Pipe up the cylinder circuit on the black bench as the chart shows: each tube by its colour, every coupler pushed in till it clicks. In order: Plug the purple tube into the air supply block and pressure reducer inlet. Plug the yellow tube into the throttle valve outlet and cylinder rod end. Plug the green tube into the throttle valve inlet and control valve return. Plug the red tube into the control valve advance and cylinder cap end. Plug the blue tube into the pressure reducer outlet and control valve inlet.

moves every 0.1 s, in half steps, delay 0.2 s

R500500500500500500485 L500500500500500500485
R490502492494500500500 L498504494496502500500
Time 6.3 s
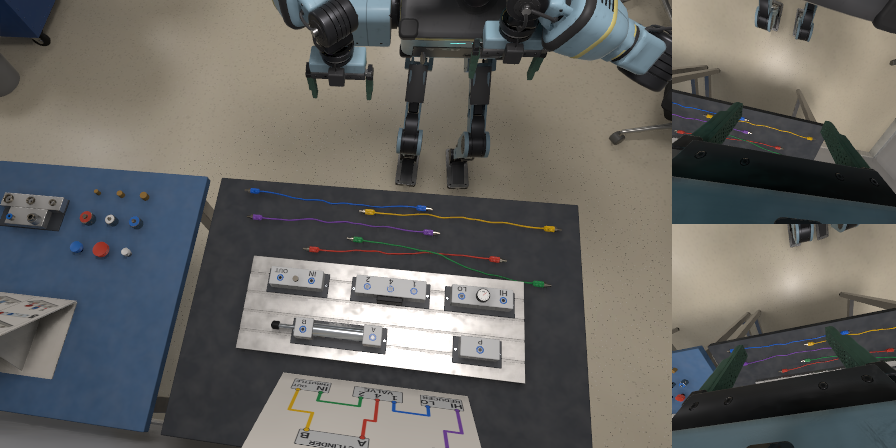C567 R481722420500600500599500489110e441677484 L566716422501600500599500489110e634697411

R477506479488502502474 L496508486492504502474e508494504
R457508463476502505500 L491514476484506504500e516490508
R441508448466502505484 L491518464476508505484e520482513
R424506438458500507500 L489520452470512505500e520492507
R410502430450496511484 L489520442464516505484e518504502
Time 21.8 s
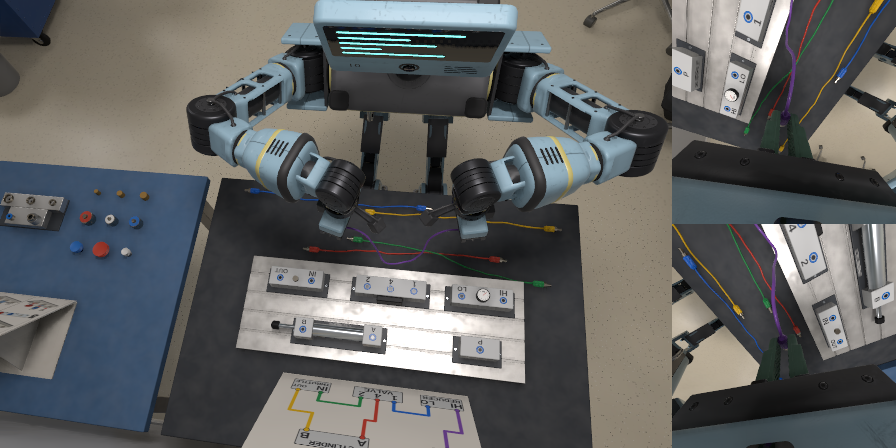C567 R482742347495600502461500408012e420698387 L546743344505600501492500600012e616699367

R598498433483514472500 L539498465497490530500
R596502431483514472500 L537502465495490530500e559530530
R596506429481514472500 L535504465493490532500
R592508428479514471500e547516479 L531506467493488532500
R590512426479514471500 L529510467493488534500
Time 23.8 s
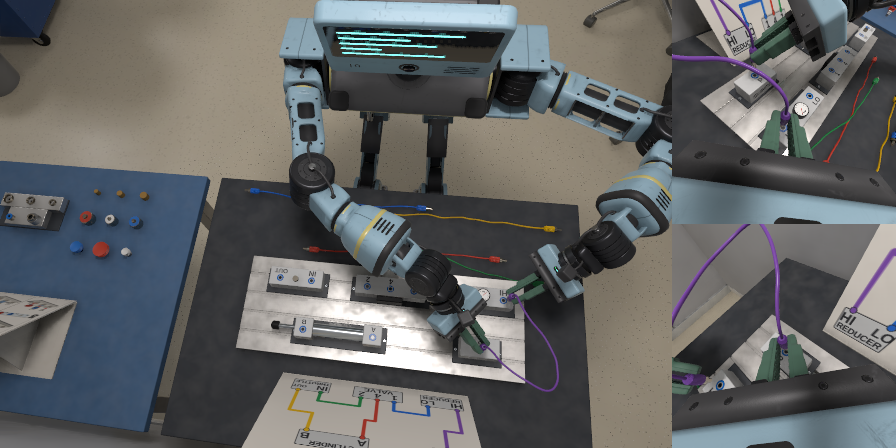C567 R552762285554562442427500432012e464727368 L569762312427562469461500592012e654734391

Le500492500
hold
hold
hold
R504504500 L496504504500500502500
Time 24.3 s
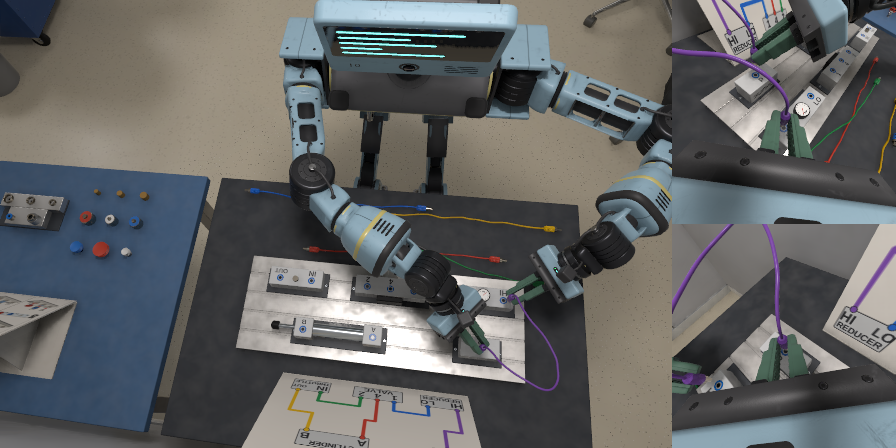C567 R552762286554562442427500432012e464727368 L569762312427561469461500592012e654733391

R506508500 L492508508498500504500
R506510502 L494512506498500504500
R504510502 L496514504
R504512502 L498514502
R502514500 L500514500
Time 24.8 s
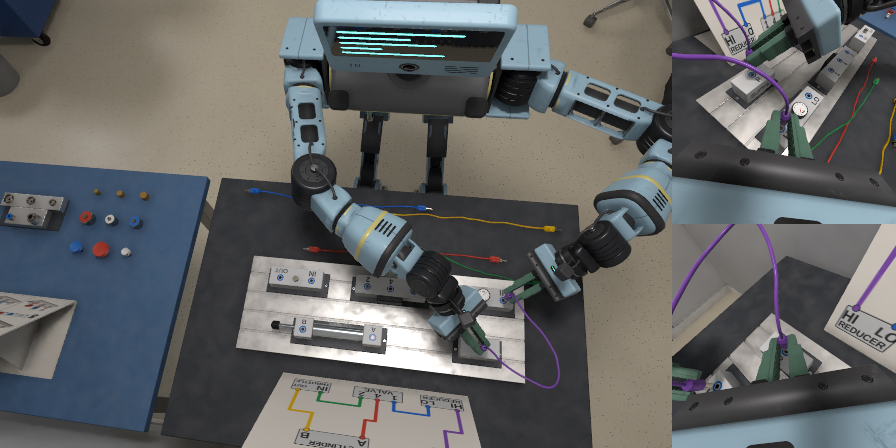C567 R553763286554562442427500432012e465727368 L568764313426560469461500592012e655733392

R500514500 L500514500
R500514500 L500514500
R500518500 L500516500
R500522500502500502500 L498522500
R500526500504500504500 L498526500502502498500
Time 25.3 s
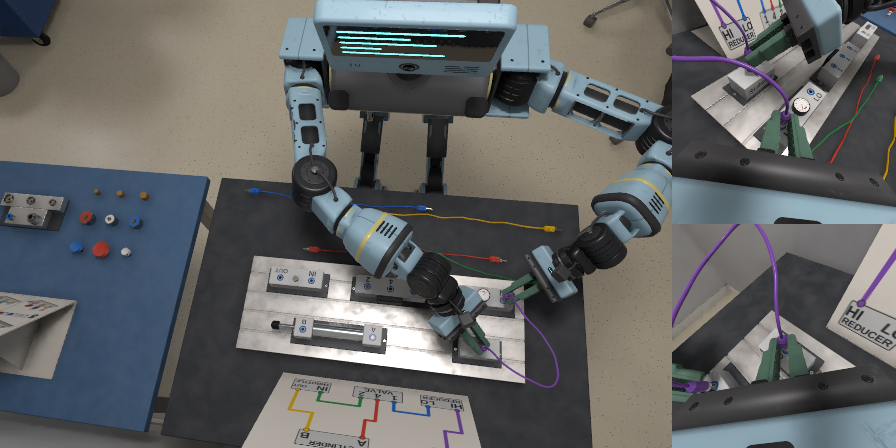C567 R553766286554561442427500432012e465729368 L567767313426559468461500592012e655735392

R500530500 L500528500504502496500
R500534500 L500532500
R500536500506500506500 L500534500504500494500
L500528500
hold
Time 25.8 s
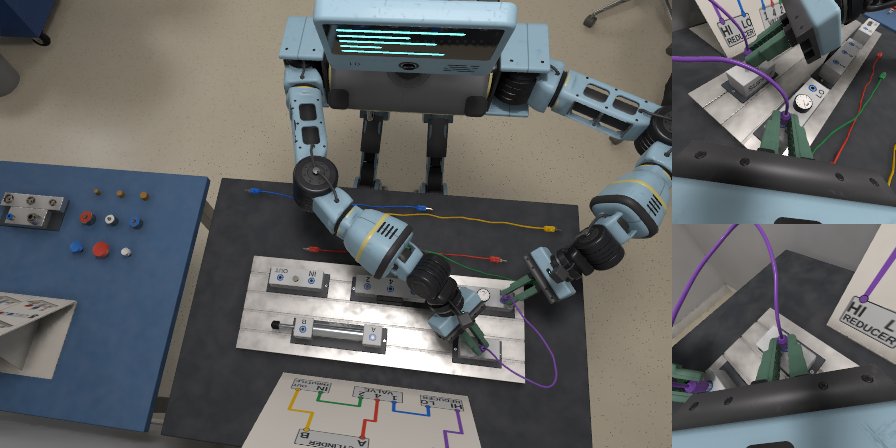C567 R553769286554561442427500432012e465731368 L567770313426559468461501592012e655736392

hold
R500516500504500502500 L500516500504500498500
R500504500500500500516 L500504500500500500516
R500502500 L500502500
hold
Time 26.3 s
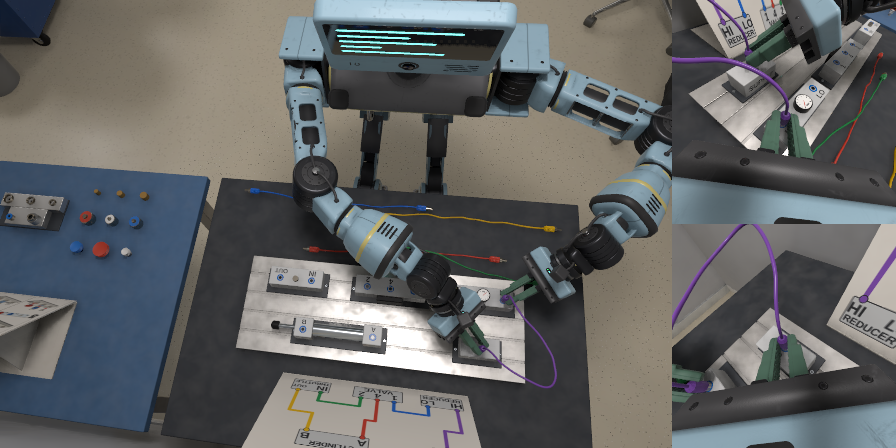C567 R553769286554561442427500432012e465731368 L567770313426558467461501592012e655736392

hold
R500498500
hold
L500500500
hold
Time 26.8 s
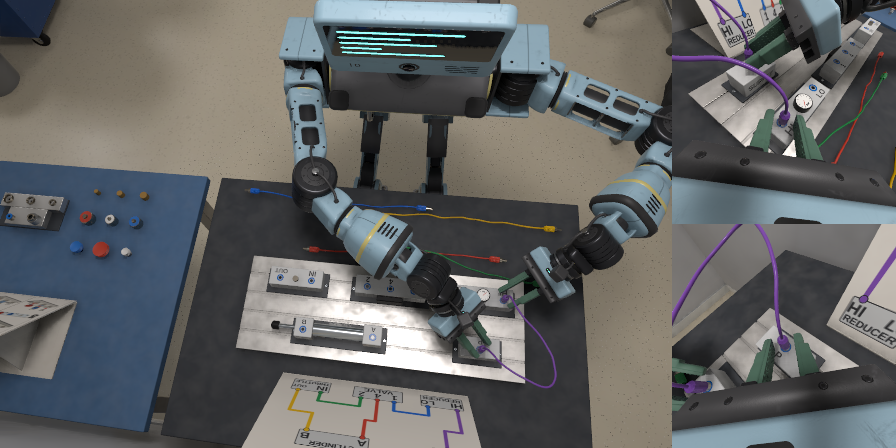C567 R553769286554561442427500432028e465730368 L567770313426559467461502592028e655736392

hold
R490490510e482482500 L512490506
R481478523e464466501 L526478513
R469462535504498504500 L539466521502502494500
R463460543510494510500 L543460525506506488500
R463462543516490516500 L541462523509508478500
R465470541523486521500 L537468521511510470500
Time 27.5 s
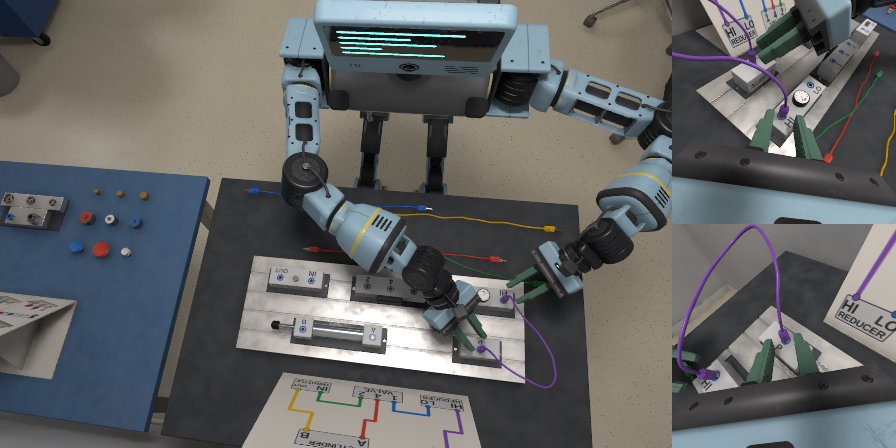C567 R550764290553562443427499432028e459724368 L572766316427560468461502592028e657735396

R469472543525484525500 L533472519511512468500
R469476543525484525500 L531476521511512466500
R469478545525484527500 L529478523511512466500
R469482545525484527500 L527480523511512466500e483470478
R471486545523484527500 L523486523509512466500
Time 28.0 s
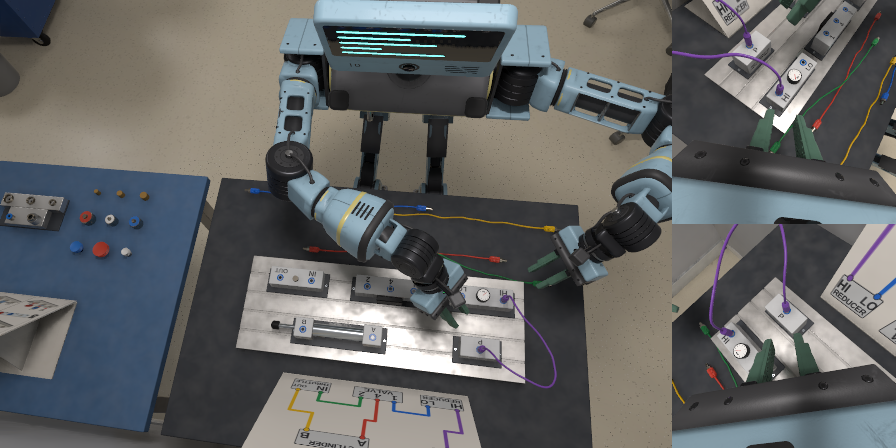C567 R540756301545580461435499424028e454716370 L582757322442579481471502596028e656730395

R471492545521484529500 L521492521509510464500
R471498541519486528500 L517496520507510468500
R475504537515488524500 L514500518505510474500
R479508533510492516500 L510504518503506480500
R485508528506494512500 L506506516504504486500
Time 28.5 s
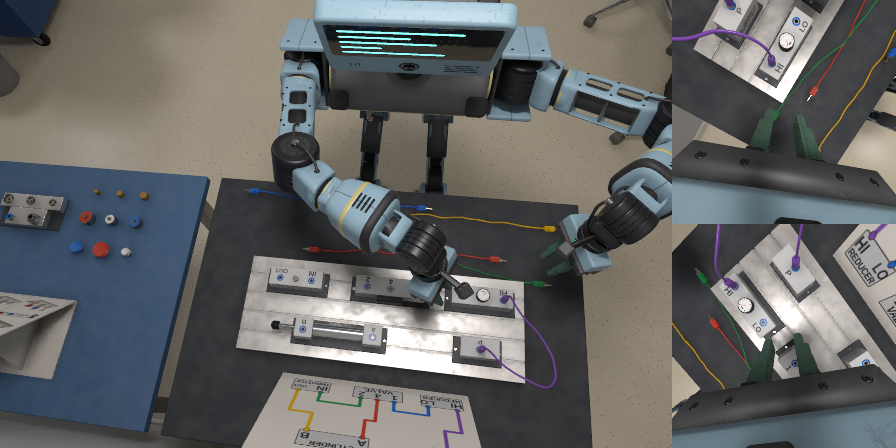C567 R531753314524596485448500415028e459710371 L589754328471595493482502598028e652723389

R490506516504498506500
L500502502
hold
R500500500
hold
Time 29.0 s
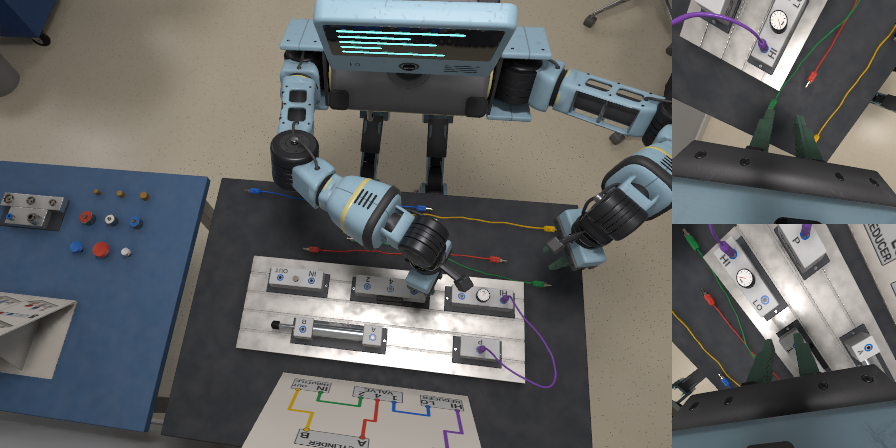C567 R529755319518598490451500413028e458709371 L590755331479598495485501599028e651722389

R500490500 L500492500
R500476500e502490500 L500476500e498504494
R500460502e504478502 L500460502e496498490
R500450500498500500500e506470504 L500452500e494492488
R500456500e506474504 L500454500e492490490
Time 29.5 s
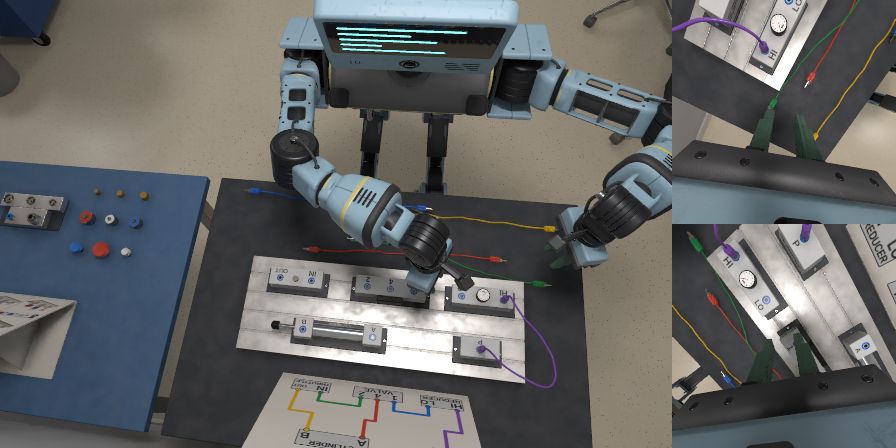C567 R529751319518598490451500413028e458709372 L590751331478597495485501599028e651722388

R500462500e506474502 L500462500498500500500e496486492
R500464500e504470504 L500464500e494482498
R500458500e506468504 L500460500e494476494
R500460500e506470504 L500462500e494474494
R500468500e506474502 L500466500e494478496
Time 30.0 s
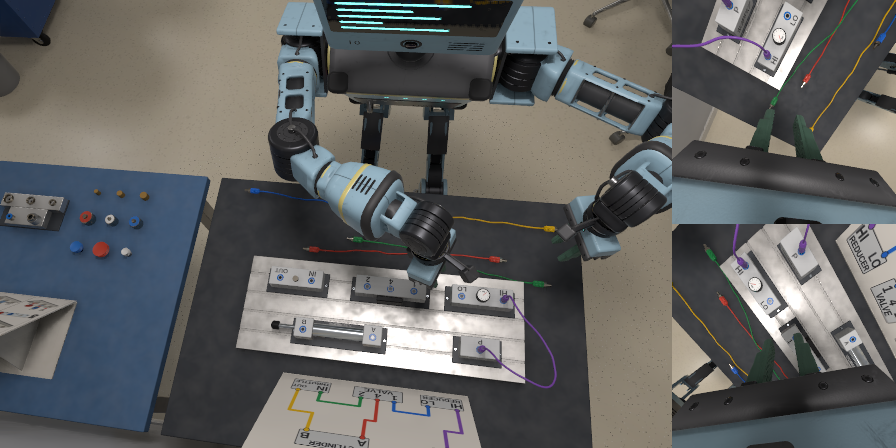C567 R529739319518598489451499413028e460701373 L590739331478597494485502599028e649719386

R500466500e506470504 L500464500e494478496
R500466500e506468504 L500466500e494478496
R500468500e506472504 L500468500e492480494
R500470500e506474504 L500470498e490482496
R500476500e506476502 L500476500502500500500e492484498
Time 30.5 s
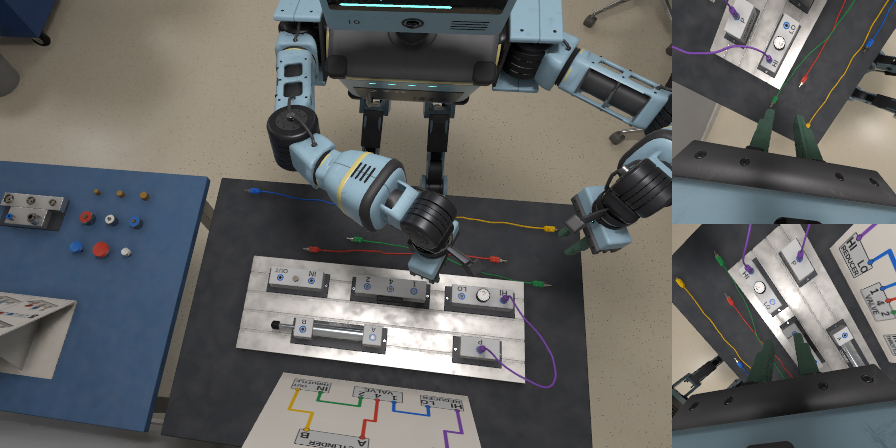C567 R529730319518598489451499413028e461693374 L590729331478597494485502599028e648713385

R500488500502500500500e504484502 L500488500e494492498
R500500498e504496500 Le494502496
hold
hold
L500498500
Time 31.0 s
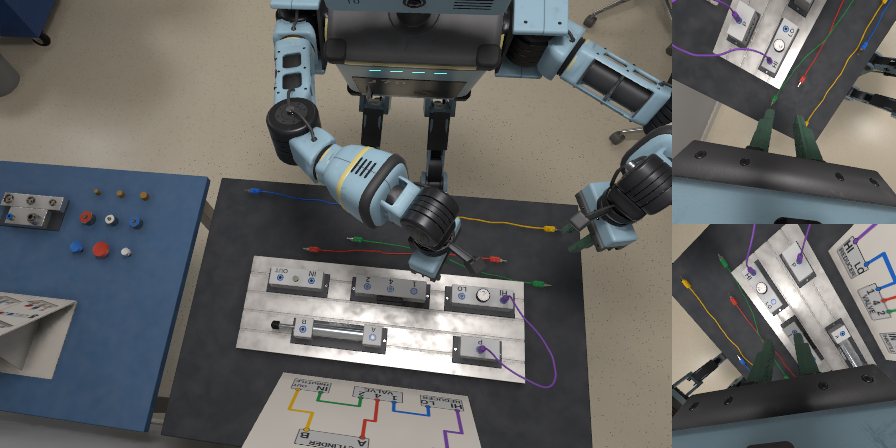C567 R529726319518598490451500413028e462688374 L590726331478598495485501599028e646710384

hold
R494498510500498502497 L502500504500500498497
R485500524502498504500 L506502512502502494500
R473506543506496510500 L511506524502504488500e510484512
R464514559510492518500 L513512532503506480500e512476514
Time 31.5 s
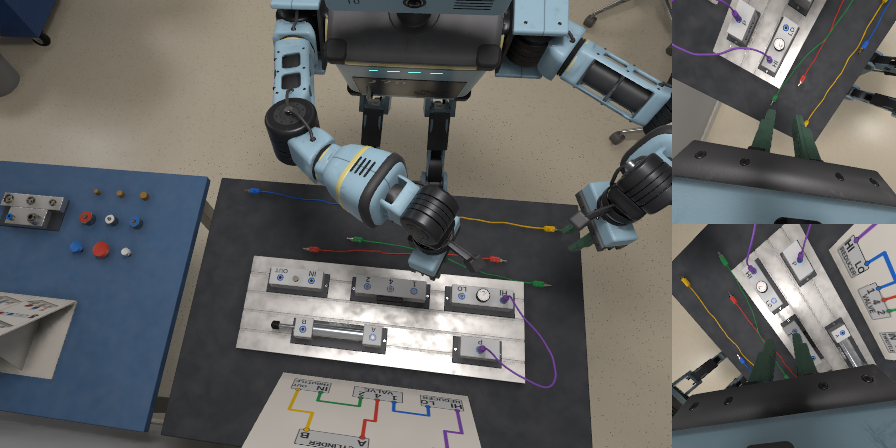C567 R527726321517598490452500412025e460688374 L590726332480598496486501599025e646710384

R458524573513488526500 L517524538503508472500e508476510
R452536581515484530500 L519538544503510466500e508482510
R450544585515484532500 L519546546503512464500e508478512
R450552587515484534500 L517552546503512464500e508482510
R452558585513486534500e484500502 L517558544503510466500e506486508
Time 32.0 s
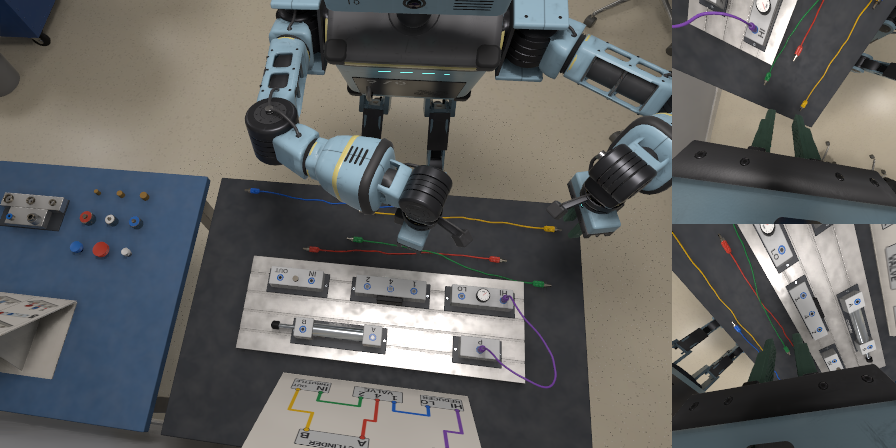C567 R517733338497600501461499408025e452687375 L594733341503600499493502600025e649706387

R452568581513486532500e492494502 L519568544503510468500e502492504
R456564575511486532500e500492502 L517566540501510468500e500488500
R456574573511486534500e514494500 L515574538499510466500e494486490
R460576569509484534500e526502497 L515576534499512466500e484486482
R462578561509484534500e532518493 L517580532499512466500e471484471
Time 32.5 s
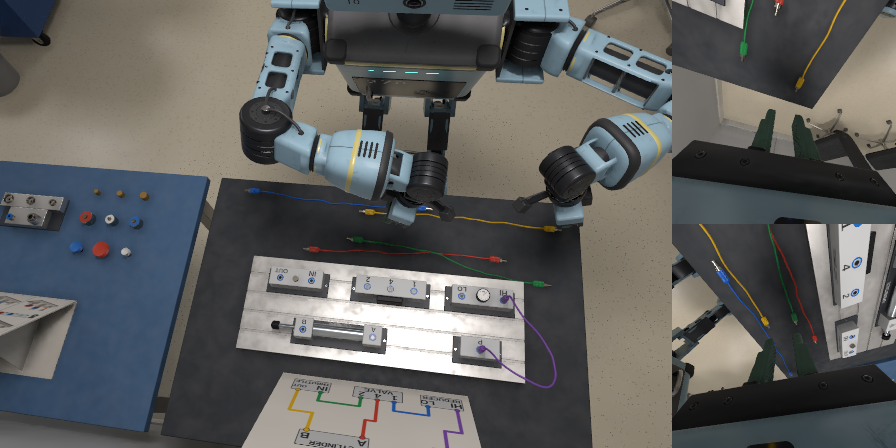C567 R504750360467594508473499404025e448687375 L599750353534594499503500600025e650702389

R467578553507486532500 L515580528499510468500e467490463
R471572541505490526500 L515572522497508472500
R477564529504492518500 L512564516497506480500
R484550518502496510500 L508552510500504490500
R490540510500498504500 L506540506
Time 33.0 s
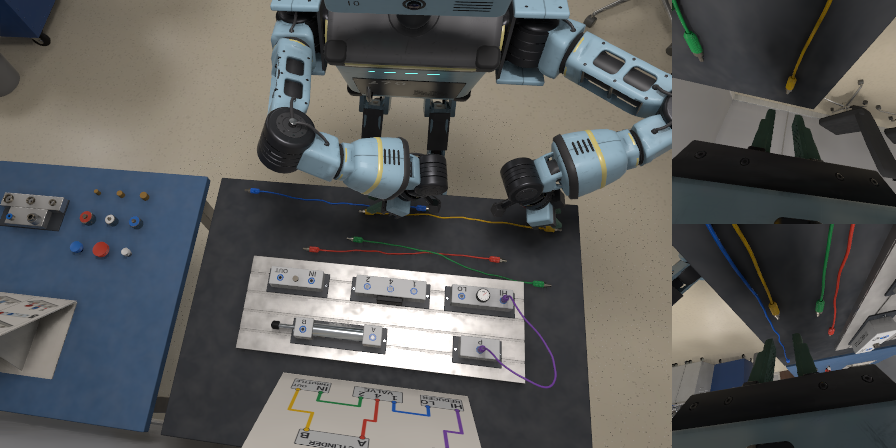C567 R495770374441581508485499401025e456693373 L604770360559580493512500599025e643700381

R494526504 L504526502500500500500
R498514502 L504514500
L502506500
R500502500
hold
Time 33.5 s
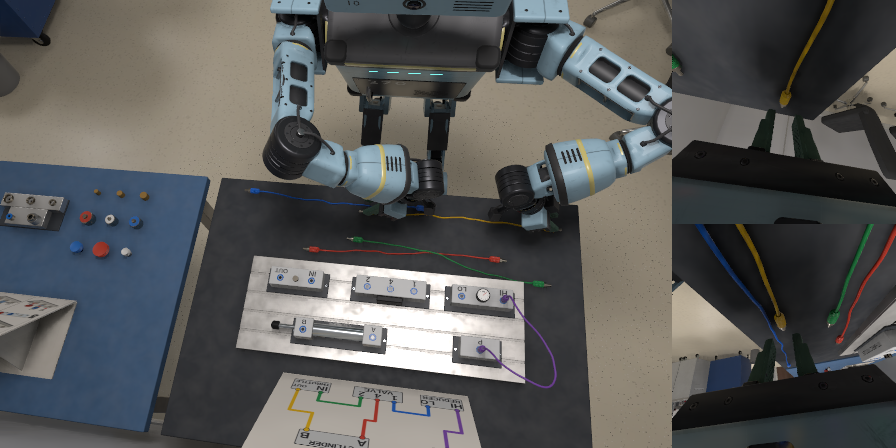C567 R493778376439579508487499401025e458699372 L605778360561579492513500599025e641705379

hold
hold
R502508496 L500508498
R506516492502500500500 L500516496
R506524492 L500526496
R502528494 L500528498
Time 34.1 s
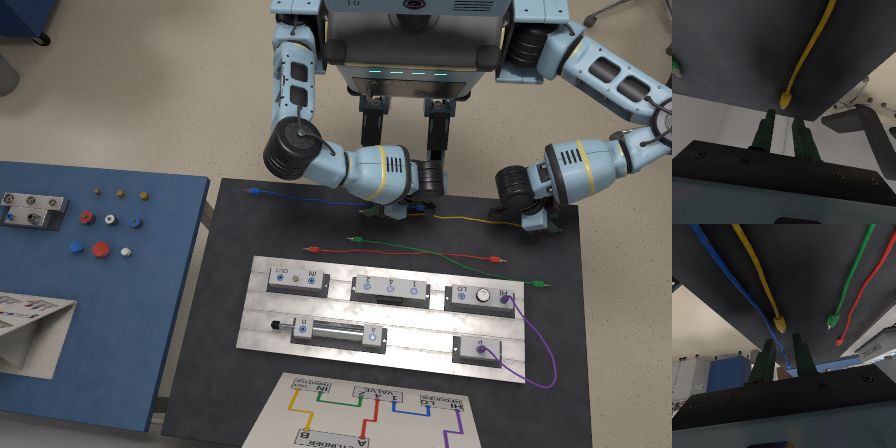C567 R493779375439579508487500401025e458700372 L605779360561579492513500599025e641706379

R500526498 L500524498
R502520500 L500520500498502502500
R502514502 L500514500
R500510500 L500510500500500500500
hold
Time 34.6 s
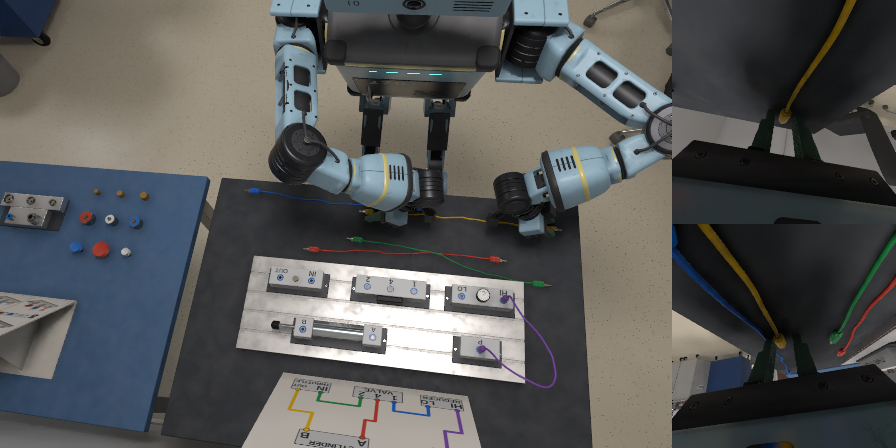C567 R493785374439579509487500401025e460704372 L605786360561579491514500599025e640709378

hold
hold
R500508500498502498475 L500502500500500500475
hold
hold
hold
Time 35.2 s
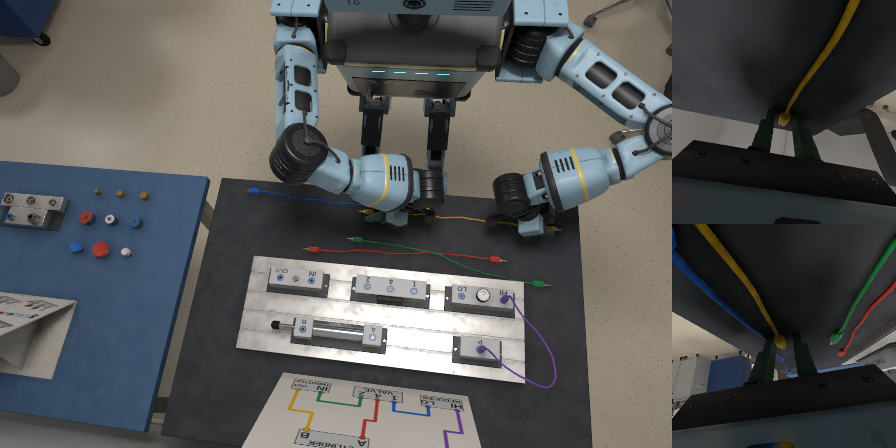C567 R494785374439578509486501401019e460705372 L605786360561578491514500599025e640709377

hold
hold
hold
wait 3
R502492494 L496486498
R506472494e502474502 L488466498e498480498
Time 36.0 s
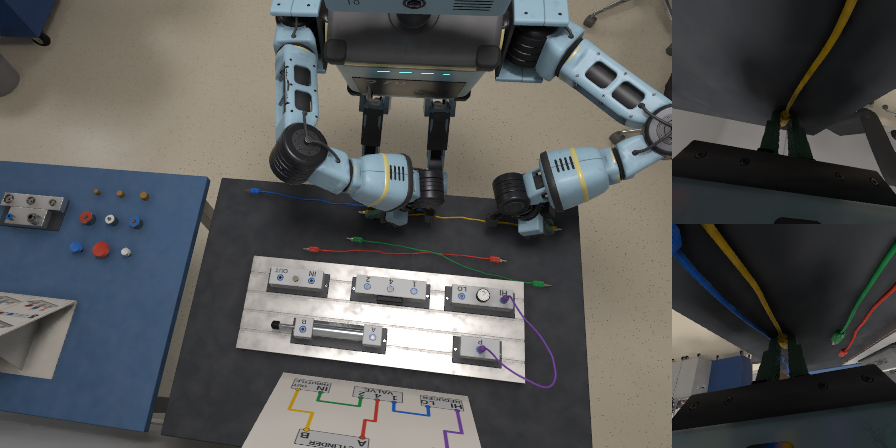C567 R494785375439578510486501401012e460705372 L605786360561579492513500599012e639709377

R508446494 L478442499500500502500e494468496
R508428496500500498500 L468428499500498504500e488462492
R502420492500502494500 L454420497500496506500e476450485
R496418486500504490500e482466504 L440418492502496510500e467434481
R488422484498506482500 L428424486502492516500e462424483
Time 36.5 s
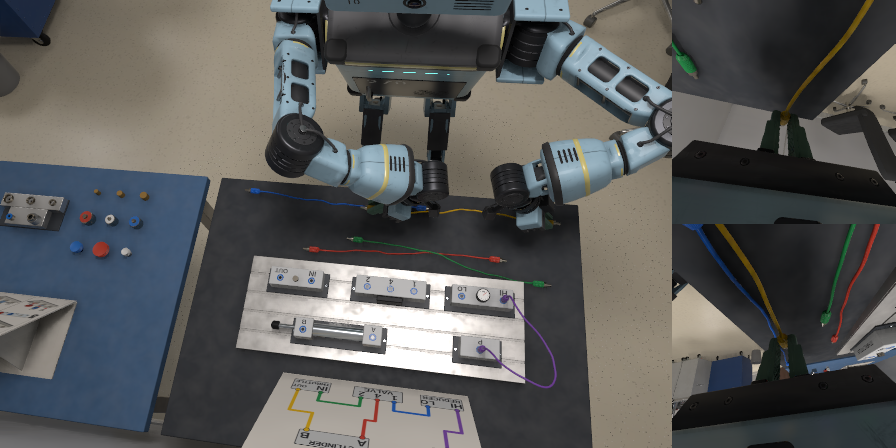C567 R495773373440580508486500401012e460697373 L600773360559580492513501599012e639704376

R480432485497508476500e441422526 L422432486503488522500e462440485
R473438481495510474500 L414438482503488528500e468458489
R471448481495510472500 L409448480503488530500e470474487
R465456477493510472500 L403456476501488530500e459482481
R459462475493510472500 L397462475501488528500e459486479
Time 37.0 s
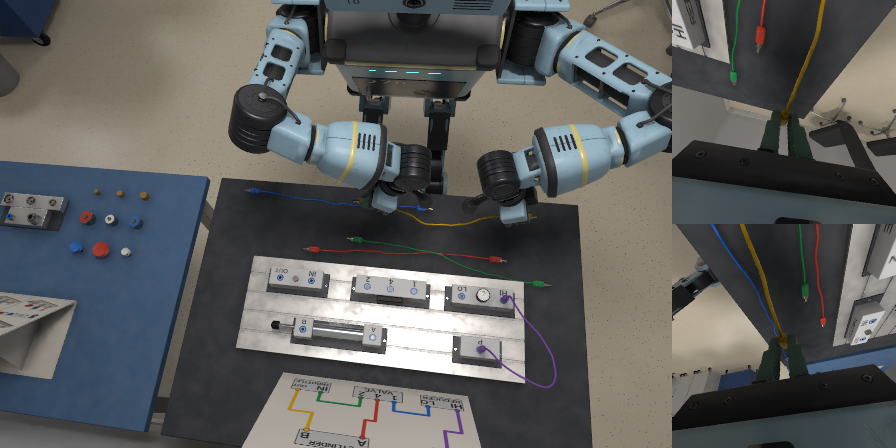C567 R491754369457590509479500402012e445681377 L579754356544590498504500600012e629688372

R457468477493510472500 L395468473499488528500e453490477
R455474477493510474500 L397474471499488528500e451496477
R453478475491508474500e415520538 L395478469499486530500e453498481
R451484473491508474500e417528542 L395484469497488530500e449506477
R449488475491510476500 L395488467497488528500e449514477
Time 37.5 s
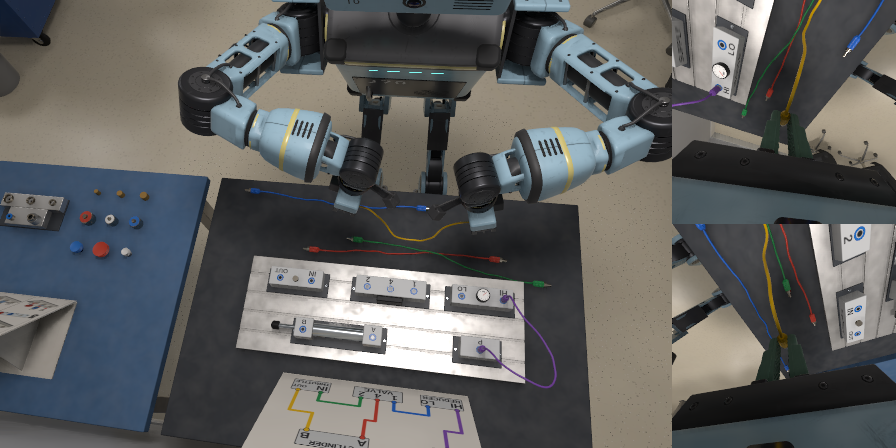C567 R480745363482598506471500404012e421678387 L551745349519598501492500600012e617684366

R451490473491510476500 L395490465497488528500e445518477
R453494473491508474500 L395494461495488528500
R453496473489508474500 L395496459493488528500
R451498473489510474500 L395498459493486528500
R453500473489510474500 L397500457493486528500
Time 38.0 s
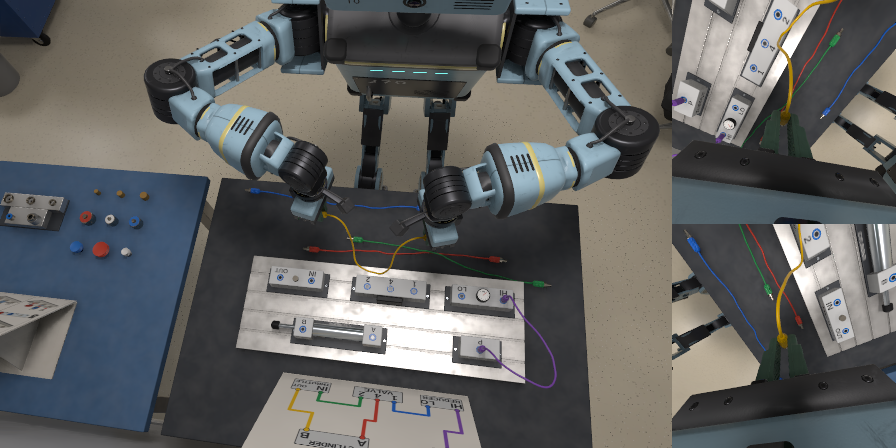C567 R467742355506600498464500407012e402685399 L523742339493600499481500598012e602687361

R455504471487510472500 L397504453491486530500
R457506469485510472500 L399506451489486530500
R457510469485510470500 L401508449489486532500
R459510469485510470500 L403512447487486532500
R463516471483512470500 L409516446487484532500e452524497
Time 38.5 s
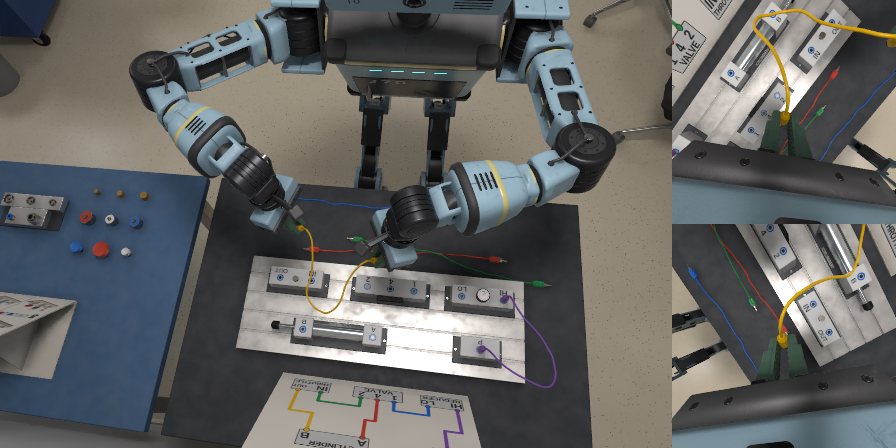C567 R455742347530594485455500411012e388694412 L495742327468594490468500595012e587693357

R465518471483512470500 L413518448485484532500e456528499
R467522471481512472500 L421522448483484530500
R471524471481510472500 L427526448483484530500
R475530471481510472500 L433530448483484530500
R477534469481510472500 L439536450483486528500
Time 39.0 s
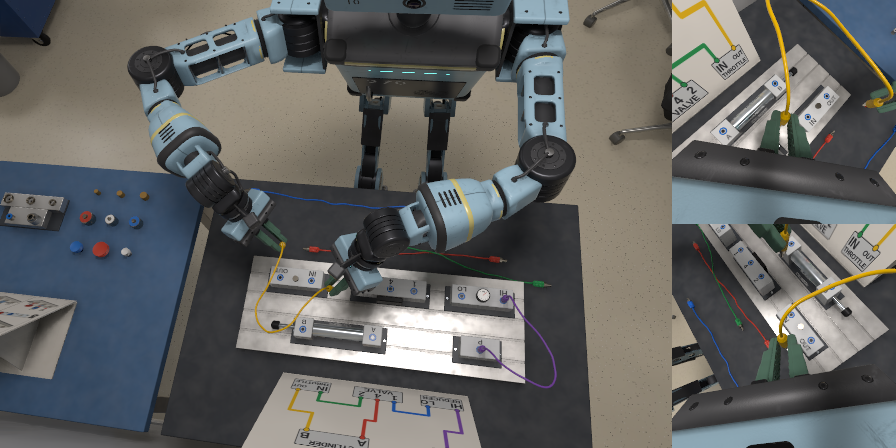C567 R445747339552579467446500416012e381703424 L471747313445579473455500589012e574701357

R479542469483510478500 L449544453485488522500
R481546470488508484500 L459548455488492516500
R487544476 L473546463492496510500
R494538482 L485542472
R498528488500500500500e506506486 L494530484
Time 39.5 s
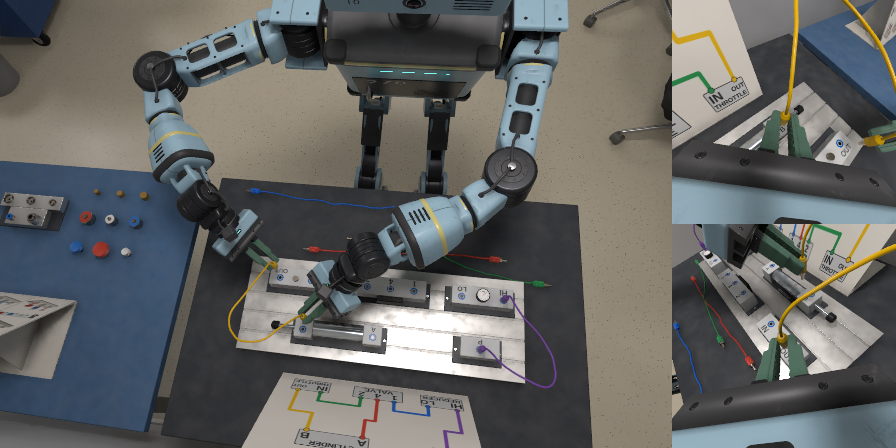C567 R439757331563562453440500420012e379712429 L456757301434562458446500584012e562713359

R500518492e504500490 L498518490
L500508496
hold
hold
hold
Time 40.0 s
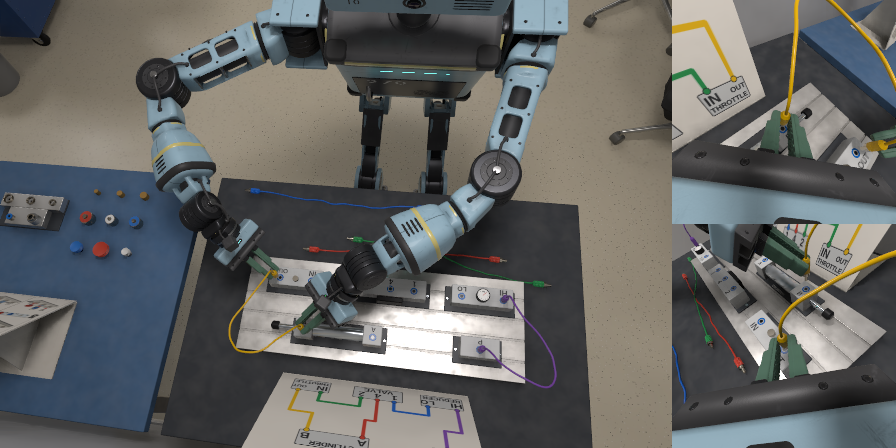C567 R439762328563562452439500420012e381714426 L455763297433561457446500584012e556719361

R500502500
hold
hold
hold
hold
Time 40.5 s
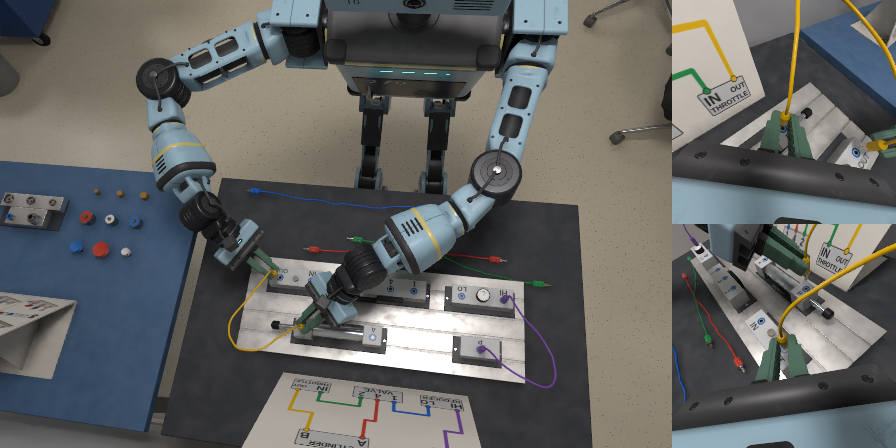C567 R439763328563562452439500420012e381714426 L455763297434561457446500584012e557719361

hold
R504502502 L496506502
R508506504502500502500 L494512504
R508510504 L492514506
R506508502 L494514504
R504510500 L498516502
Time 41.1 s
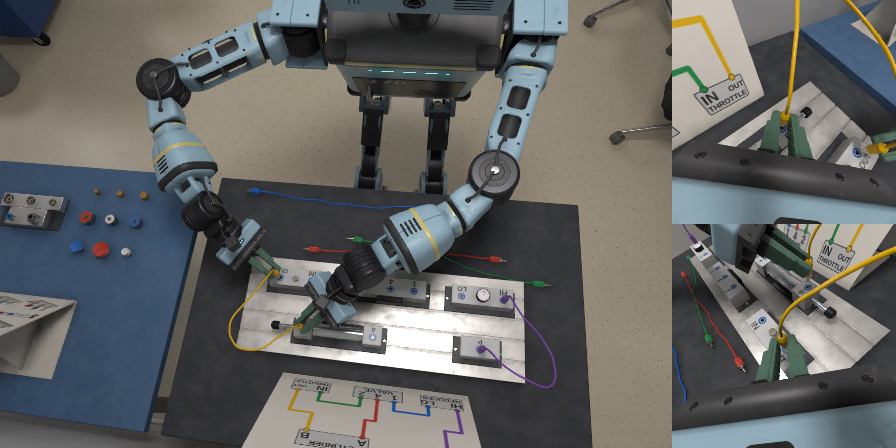C567 R440764329562563453439500420012e381714426 L454764298434561457446500584012e556720361

R502512500 L500518500
R500514500 L500516500
R498514500 L500516500
R498518500502500502500 L500522500502500498500
R502524500 L500526500
